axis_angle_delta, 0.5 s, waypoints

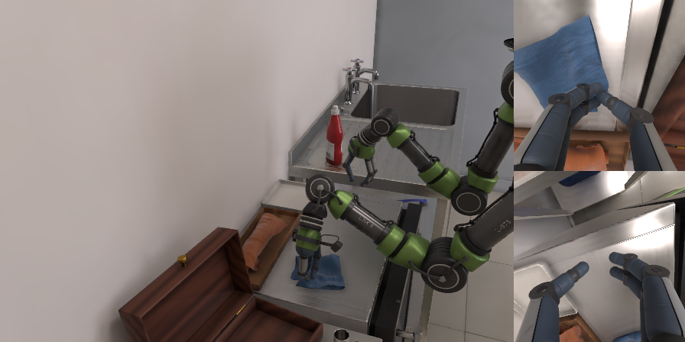R 512 -304 78, 3 3 -100, -93 37 -2, 28, tips 0 -24 146, 12 22 146, -12 22 146. L 595 178 40, 2 -5 -100, 20 98 -5, 0, tips 0 5 145, 12 -4 147, -12 -4 146. Base. Camera 413 1146 856, 27 -85 -46, -96 -28 -5

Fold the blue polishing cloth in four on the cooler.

right position: 0.0 0.0 0.0; thumb: 0.0 0.0 0.0; index: 0.0 0.0 0.0; middle: 0.0 0.1 0.0
left position: -1.1 0.1 -0.4; rotation: 0.04 0.01 -1.00 28.5; gripper: 2.6; thumb: 0.0 1.8 0.0; index: 0.0 -1.7 0.0; middle: 0.0 -1.7 0.0
base: 0.0 0.0 0.0
